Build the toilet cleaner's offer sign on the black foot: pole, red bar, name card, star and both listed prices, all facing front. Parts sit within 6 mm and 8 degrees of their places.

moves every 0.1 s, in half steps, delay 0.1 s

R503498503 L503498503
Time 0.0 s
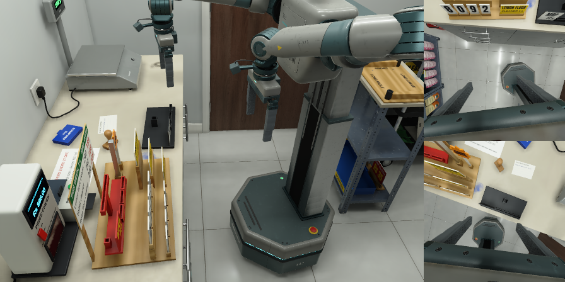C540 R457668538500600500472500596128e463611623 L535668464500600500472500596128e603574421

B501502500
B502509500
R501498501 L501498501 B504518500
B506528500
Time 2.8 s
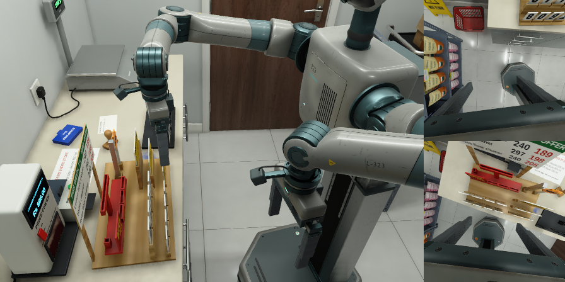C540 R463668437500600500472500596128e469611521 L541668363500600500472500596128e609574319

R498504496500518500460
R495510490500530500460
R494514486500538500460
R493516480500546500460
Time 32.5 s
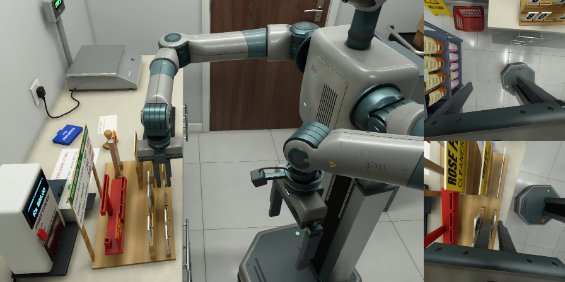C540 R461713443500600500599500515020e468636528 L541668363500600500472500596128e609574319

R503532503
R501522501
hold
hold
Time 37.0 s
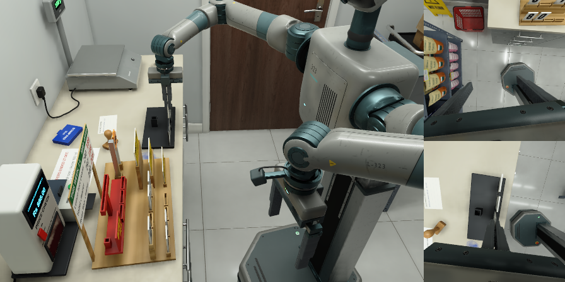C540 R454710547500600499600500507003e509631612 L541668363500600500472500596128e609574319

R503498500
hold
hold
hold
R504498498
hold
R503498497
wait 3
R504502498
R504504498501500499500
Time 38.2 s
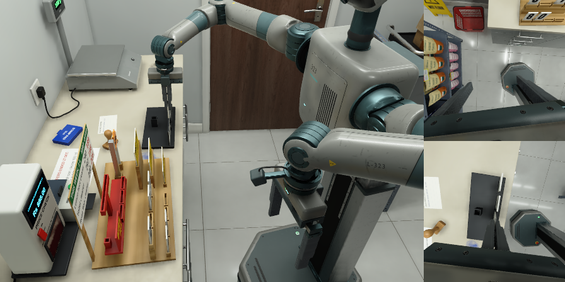C540 R455710546500600499600500507003e509631612 L541668363500600500472500596128e609574319

R504508498
R504510498
R503512500
R503514500
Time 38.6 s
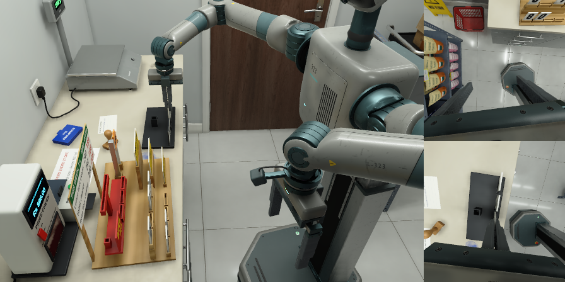C540 R455711546501600500600499507003e508631611 L541668363500600500472500596128e609574319

R503514500
R503514500
R501514499
R501514499
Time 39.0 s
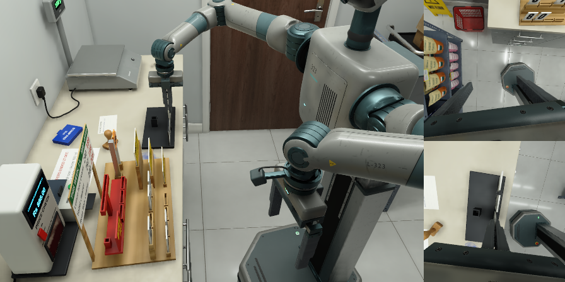C540 R455713546501600500600499507003e508632611 L541668363500600500472500596128e609574319

R503514500
R501514501
R503514500
hold
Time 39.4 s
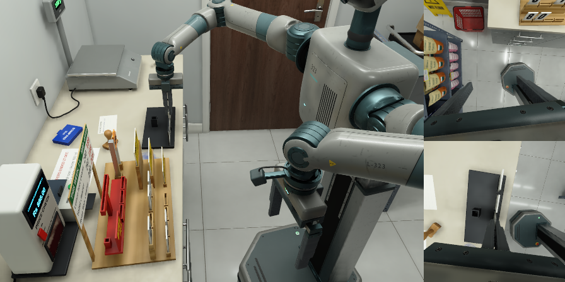C540 R455716546501600500600499507003e508633611 L541668363500600500472500596128e609574319

hold
hold
hold
R501498501500500500535
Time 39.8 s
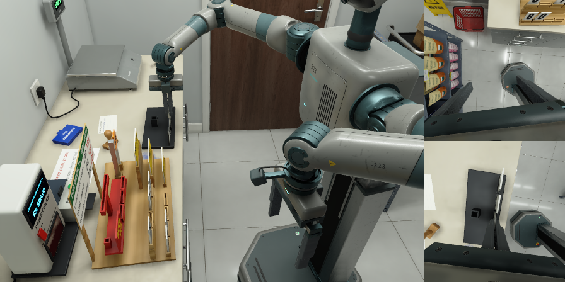C540 R455717546500600500600500507003e508634611 L541668363500600500472500596128e609574319

hold
hold
hold
R503496500
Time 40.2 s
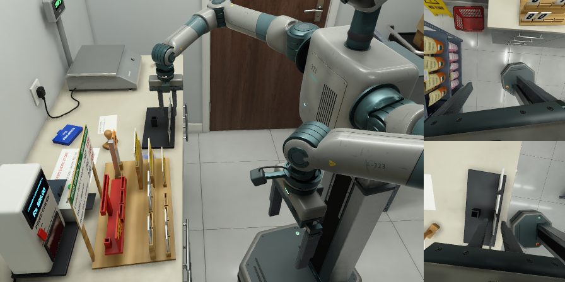C540 R455717546501600500600499507038e508634611 L541668363500600500472500596128e609574319

R503478500
R501454499
R497426492501494501500e494474497
R493408480500488500500e485470489
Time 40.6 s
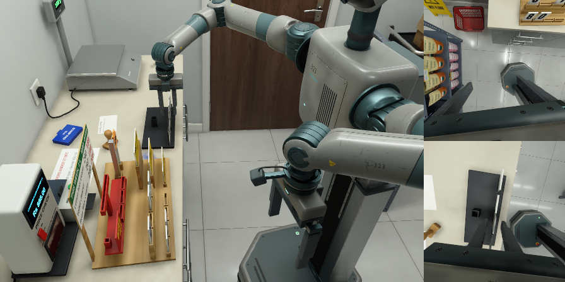C540 R455715546501600500600499507038e508633611 L541668363500600500472500596128e609574319

R484414461500476500500e468470476
R475430442500466500500
R466450428500458500500
R462462420500452500500
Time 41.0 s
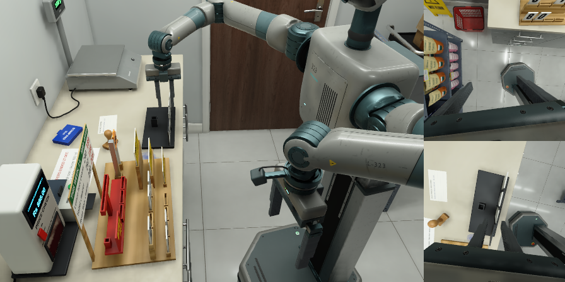C540 R453703542500600500599500517038e505629608 L541668363500600500472500596128e609574319

R459468417500450500500
R461470415500450500500
R462470417500450500500
R461470415499450501500
